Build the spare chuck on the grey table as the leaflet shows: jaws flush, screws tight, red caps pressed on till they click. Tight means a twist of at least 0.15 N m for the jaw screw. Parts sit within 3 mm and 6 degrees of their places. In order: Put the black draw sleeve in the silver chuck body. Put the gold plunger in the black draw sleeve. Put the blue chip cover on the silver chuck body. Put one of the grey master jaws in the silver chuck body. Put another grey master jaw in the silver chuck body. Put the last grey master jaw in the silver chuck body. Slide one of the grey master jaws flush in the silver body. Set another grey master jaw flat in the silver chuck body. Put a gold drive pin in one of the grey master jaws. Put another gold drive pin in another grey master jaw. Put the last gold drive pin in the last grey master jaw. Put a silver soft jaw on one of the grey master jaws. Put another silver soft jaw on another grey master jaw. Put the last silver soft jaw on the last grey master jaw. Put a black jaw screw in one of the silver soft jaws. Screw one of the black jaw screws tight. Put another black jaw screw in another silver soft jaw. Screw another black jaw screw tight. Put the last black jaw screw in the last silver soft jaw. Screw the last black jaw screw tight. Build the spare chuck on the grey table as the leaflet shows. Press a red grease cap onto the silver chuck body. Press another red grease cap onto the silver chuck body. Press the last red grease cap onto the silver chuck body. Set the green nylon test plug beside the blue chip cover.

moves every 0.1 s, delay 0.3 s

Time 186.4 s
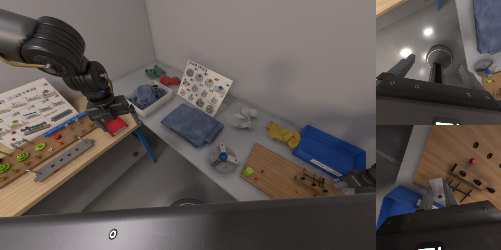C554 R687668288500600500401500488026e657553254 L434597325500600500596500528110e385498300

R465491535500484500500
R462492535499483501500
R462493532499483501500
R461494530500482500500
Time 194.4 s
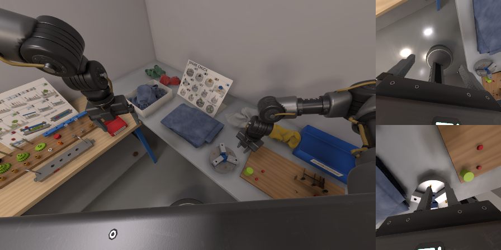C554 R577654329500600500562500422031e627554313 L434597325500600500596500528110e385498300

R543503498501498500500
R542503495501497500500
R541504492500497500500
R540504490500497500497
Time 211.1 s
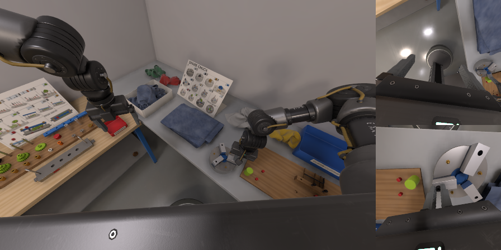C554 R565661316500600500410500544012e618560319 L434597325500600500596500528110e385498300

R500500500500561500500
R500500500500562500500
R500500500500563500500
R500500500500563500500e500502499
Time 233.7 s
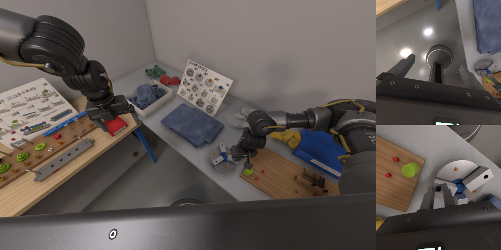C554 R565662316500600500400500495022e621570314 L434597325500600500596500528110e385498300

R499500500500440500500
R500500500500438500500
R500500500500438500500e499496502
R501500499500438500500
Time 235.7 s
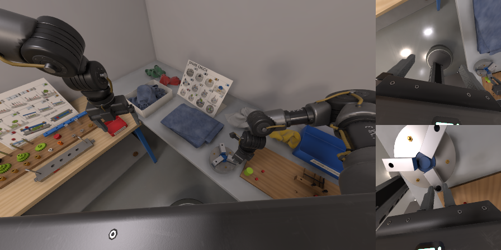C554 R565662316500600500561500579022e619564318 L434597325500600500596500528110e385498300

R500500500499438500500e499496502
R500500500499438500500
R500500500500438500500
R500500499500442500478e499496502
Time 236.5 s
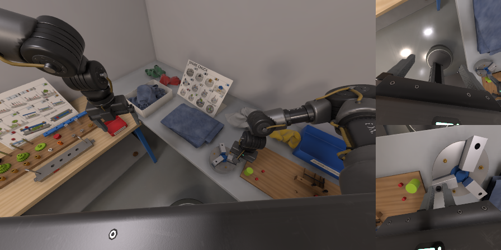C554 R565662316500600500411500545013e617561319 L434597325500600500596500528110e385498300

R500499500500525500500
R500500500500548500500
R500500500500560500500
R500500500500562500500e501501499
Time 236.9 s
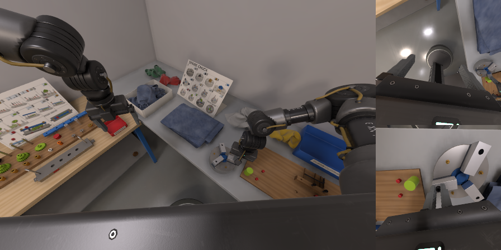C554 R565662316500600500412500547012e617561319 L434597325500600500596500528110e385497300

R500500500500563500500
R500500500500562500500
R500500500501562500500
R500500499501562500500e501502499
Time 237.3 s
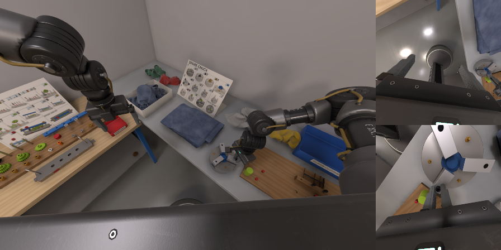C554 R565662317500600500477500597012e618563318 L434597325500600500596500528110e385498300

R500500499500561500500
R500500500500561500500
R500500500500562500500
R499500500500562500500
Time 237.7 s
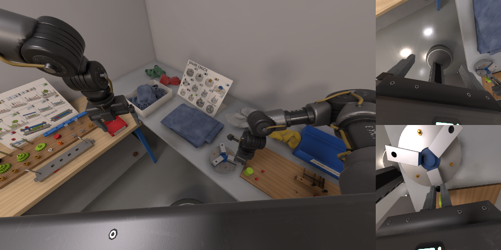C554 R565662316500600500561500579012e619564317 L434597325500600500596500528110e385498300

R499500500500563500500e500501500
R499500500500562500500
R499500500500563500500
R500500500500563500500
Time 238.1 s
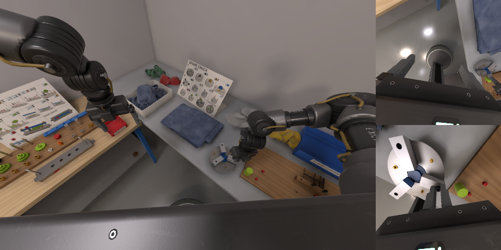C554 R565662316500600500600500503012e620566316 L434597325500600500596500528110e385498300

R500500500500562500500e501501499
R500500500500562500500
R500500500500561500500
R500500500500562500500
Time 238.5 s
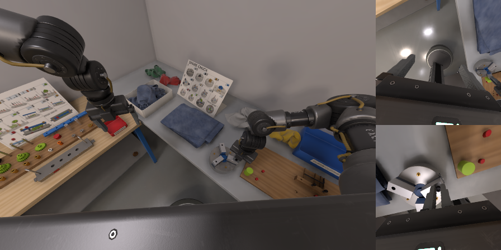C554 R565662316500600500564500423012e620567316 L434597325500600500596500528110e385498300

R500500500500563500500
R500499500500563500500e500502499
R500499500500562500500
R499500500500562500500
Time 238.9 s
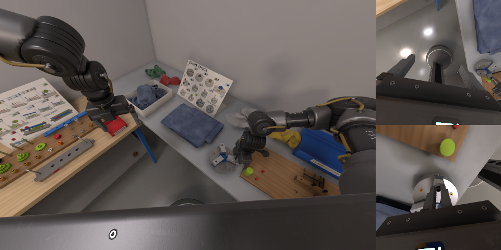C554 R565662316500600500471500404012e621569315 L434597325500600500596500528110e385498300

R500500500500563500500e500502499
R500500500500559500500
R500500500500537500500
R500500500500515500500
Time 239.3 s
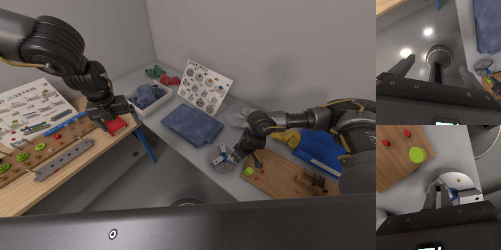C554 R565662317500600500412500452012e621570314 L434597325500600500596500528110e385498300

hold
R500500500500501500500
hold
hold
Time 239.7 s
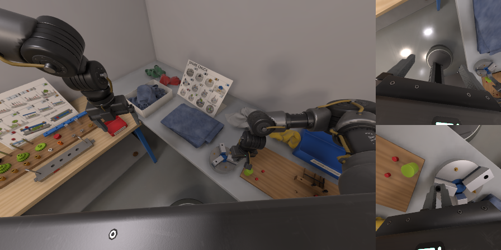C554 R565662317500600500400500495012e621570314 L434597325500600500596500528110e385498300

hold
R500500499500500500510
R500498499500500500509
R500491499
R501482500e500482505
R504479501500498500500e502475505
R508481501500496500500e507477500
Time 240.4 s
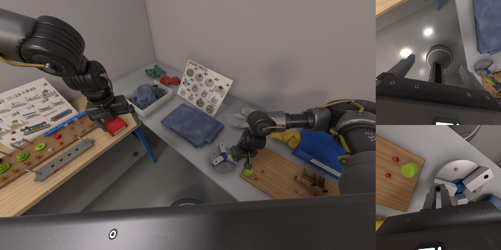C554 R565662316500600500400500495017e621570314 L434597325500600500596500528110e385498300

R515485502500493500500
R524488503500490500500
R534492504500486500500
R541495504500482500503
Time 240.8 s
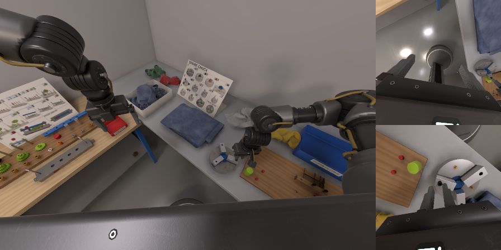C554 R567654317500600500400500492021e623562315 L434597325500600500596500528110e385498300

R547498503500479500500
R550499501500477500500
R550501498500477499500
R550503496500476499500e525491462
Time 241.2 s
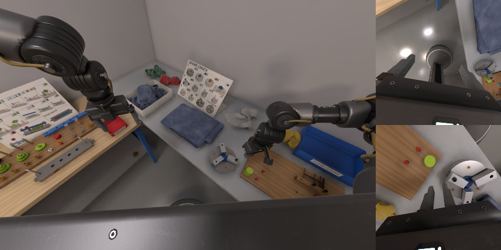C554 R579651318500600500404500473022e633557306 L434597325500600500596500528110e385498300

R550504493500476500500
R548505492500476500500
R547506488500476500500
R547507486500476499503
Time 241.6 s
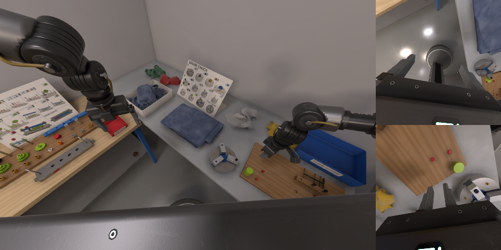C554 R600651318500600500418500443024e646555289 L434597325500600500596500528110e385498300

R547507484500477499500
R546507482500476500500
R545508480500476500500
R545509477500476500500
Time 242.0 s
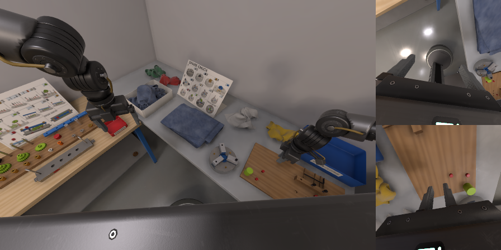C554 R620654314500600500441500419024e653553273 L434597325500600500596500528110e385498300

R543509474501477500500
R542508472501477500500
R539508472500478499500
R535508473500479499500
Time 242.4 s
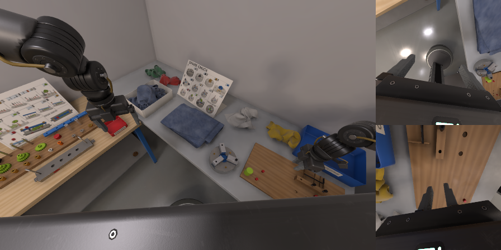C554 R639657306500600499472499404027e657552260 L434597325500600500596500528110e385498300

R528509477500483500500
R522508481500487500500
R515508487500491500500
R510507492501495499500
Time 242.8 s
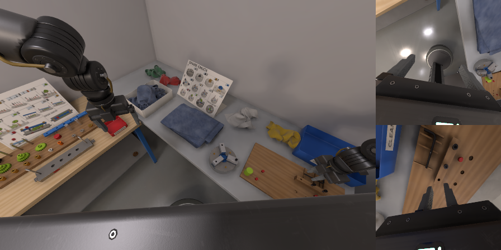C554 R655661294500600500503500400027e658550249 L434597325500600500596500528110e385498300

R504507496500498500500
R501506498500499500500
hold
hold
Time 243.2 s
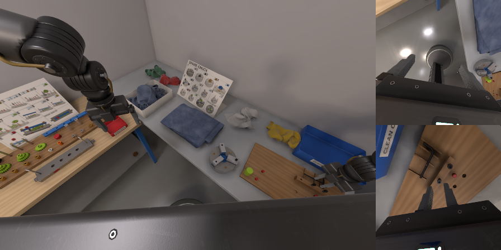C554 R662664288500600500517500402027e658549246 L434597325500600500596500528110e385498300

hold
R500500500
hold
hold
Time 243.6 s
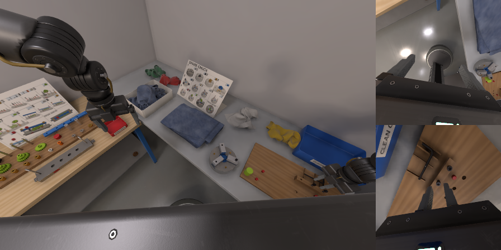C554 R663666288500600500518500402027e658550247 L434597325500600500596500528110e385498300

hold
R500506500
R500511500
R500514499
R500514499
R500513500
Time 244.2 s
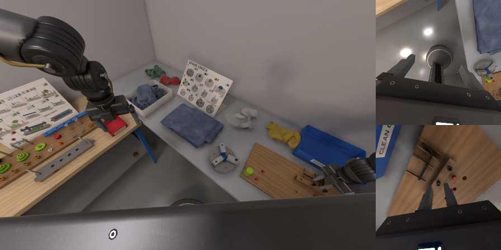C554 R663668288500600500518500402027e658550247 L434597325500600500596500528110e385498300

R500511500
R500506500
hold
hold
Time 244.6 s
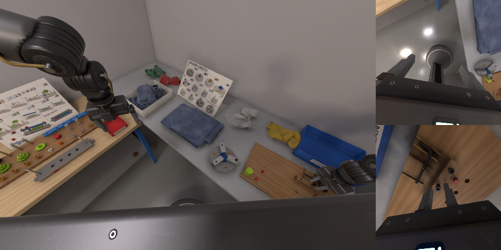C554 R663673287500600500518500402027e658552252 L434597325500600500596500528110e385498300

R500499500500500500473
hold
hold
hold
hold
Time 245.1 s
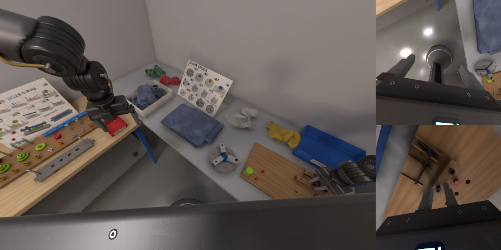C554 R663674288500600500518500402027e658553253 L434597325500600500596500528110e385498300

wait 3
R499493500
R499485500
R500478500
R500476500
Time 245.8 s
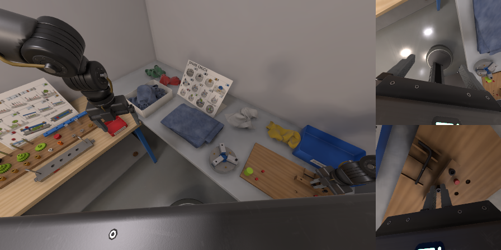C554 R663674288500600500518500402012e658553252 L434597325500600500596500528110e385498300

R498476502500499500500
R495478506500497500500
R491481512500494500500
R486483518500491500500
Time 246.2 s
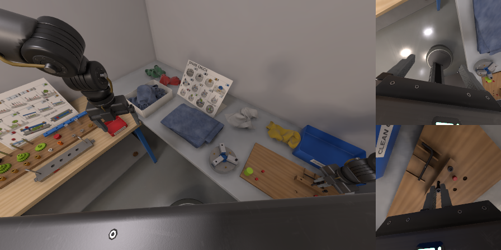C554 R663666288500600500518500402012e658550247 L434597325500600500596500528110e385498300

R480485524500488500500
R475487529499485500500
R471490532499483500500
R469491532500482500500
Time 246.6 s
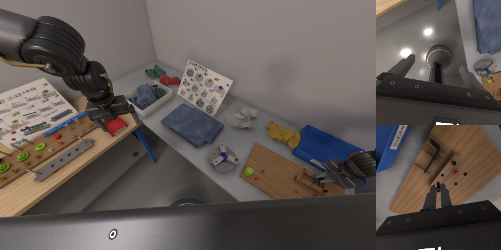C554 R659658292500600501526501403012e658548245 L434597325500600500596500528110e385498300

R467492531500481500500
R467493529500481500500
R466494527500481500500
R466494525500481500500e493501532
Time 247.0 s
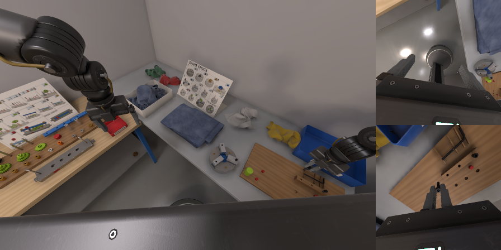C554 R648653305500600500548500412012e658550254 L434597325500600500596500528110e385498300

R465495523500481500500e491501532
R465495522500481500500
R463496519500480501500
R464496517500481501500
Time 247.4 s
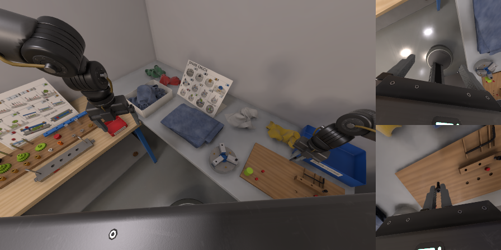C554 R634651316500600500570500429012e655552267 L434597325500600500596500528110e385498300

R464497514500481500500
R463497512500481500500
R462497511500481500500
R462497509500481500500
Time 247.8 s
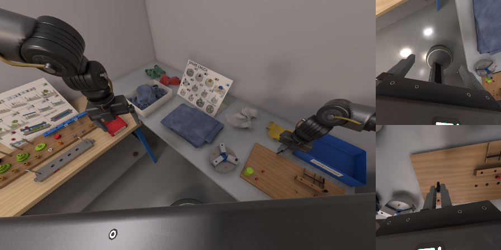C554 R619649324500600500587500451012e651553279 L434597325500600500596500528110e385498300

R463498507500481500500e482499529
R462498505500481500500
R461498502500481500500
R460498500500481500500
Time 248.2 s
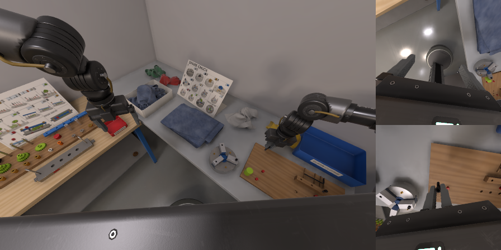C554 R602648329500600500598500480012e643554294 L434597325500600500596500528110e385498300

R460499498500481501500e476496528
R460499496499481501500e472493530
R459499494500481500500
R459499492500481500500e469498528
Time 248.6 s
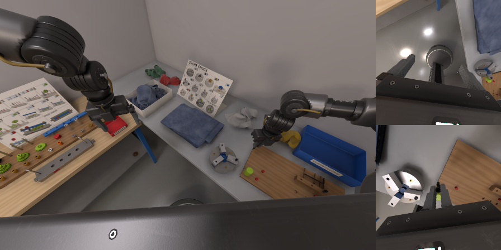C554 R588647330500600500600500504012e636555303 L434597325500600500596500528110e385498300

R459500490500481500500e465493529
R458500488500481500500
R457501486500481500500
R457502483499481500500
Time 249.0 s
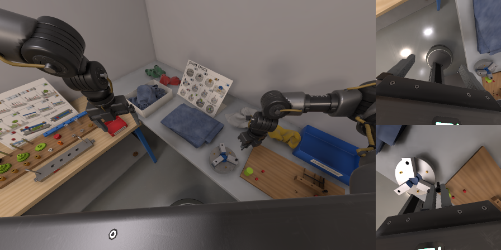C554 R571647328500600500595500531012e624553315 L434597325500600500596500528110e385498300

R459502483500482501500
R463503484500483501500
R469504485500486500500e461500516
R475505487500489500500e463493514
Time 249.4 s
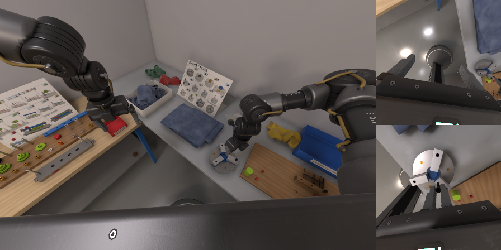C554 R551648321500600500581500558012e604554328 L434597325500600500596500528110e385498300

R484506492500493500500
R490508495500496500500
R496509497
R500509499
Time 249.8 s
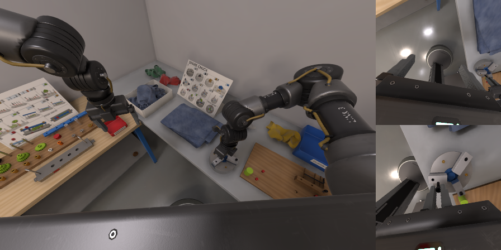C554 R540649316500600500570500572012e592553333 L434597325500600500596500528110e385498300

R501506499
hold
hold
hold
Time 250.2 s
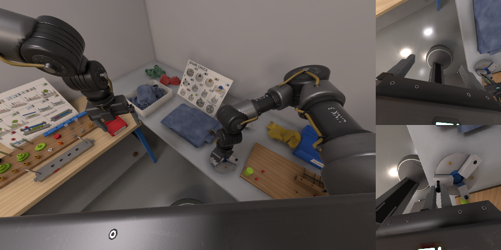C554 R537652315500600500567500574012e588556333 L434597325500600500596500528110e385498300

hold
hold
hold
R500500500
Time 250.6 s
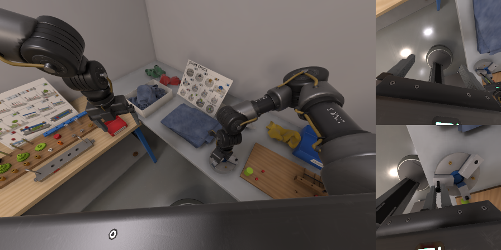C554 R538653314500600500567500574012e588557333 L434597325500600500596500528110e385498300

R500501500
R499502500
R500504500
R500506500
R501507500
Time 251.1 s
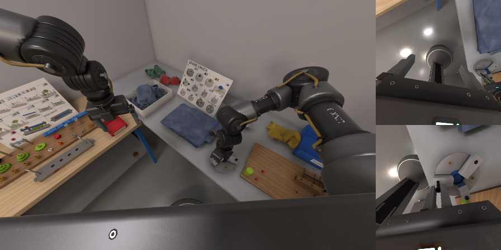C554 R537653314500600500567500574012e588557333 L434597325500600500596500528110e385498300

R500506500
R500505500
R500506500
R500506500
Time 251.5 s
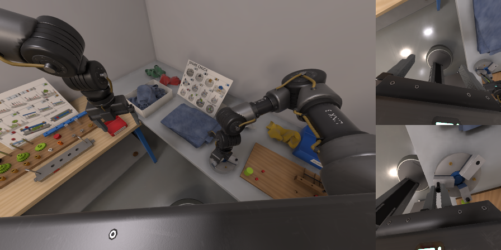C554 R538656314500600500567500574012e588559333 L434597325500600500596500528110e385498300

R500506500
R500506500
R500506499
R500505499
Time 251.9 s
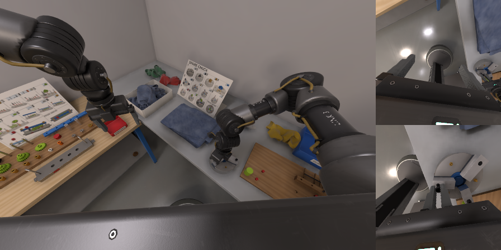C554 R538658315500600500567500574012e588561333 L434597325500600500596500528110e385498300

R500505500
R500506500
R500506500
R500500500
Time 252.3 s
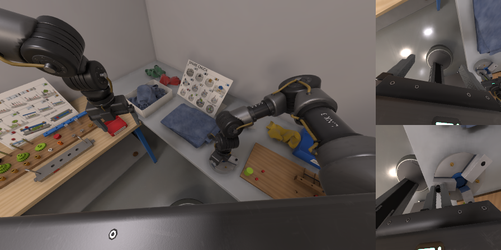C554 R537660314500600500567500574012e588563332 L434597325500600500596500528110e385498300

hold
hold
hold
hold
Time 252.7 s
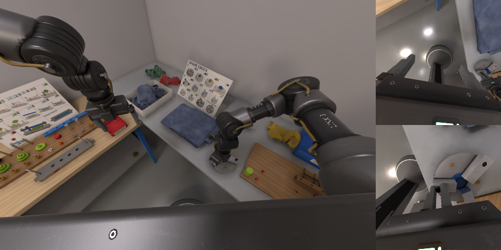C554 R537661315500600500567500574012e588564333 L434597325500600500596500528110e385498300

hold
R500500500500525500500
R500500500500549500500
R500500499500561500500
R500500499500562500500e504504499
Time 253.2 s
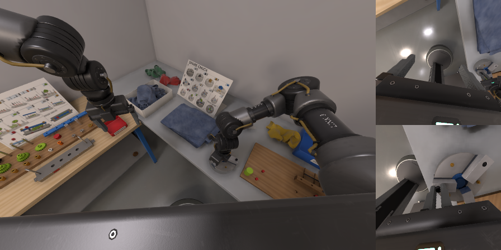C554 R537661315500600500570500572012e588564332 L434597325500600500596500528110e385498300

R500500499500562500500
R500500499500561500500
R500500499500562500500
R500500500500562500500e502503499
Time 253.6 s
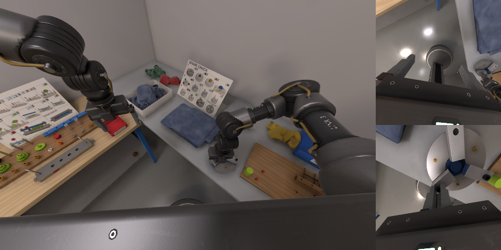C554 R538661314500600500600500494012e590566331 L434597325500600500596500528110e385498300

R500500500500562500500e499497501
R500500500500563500500e497492503
R500500500500563500500
R500500500500562500500
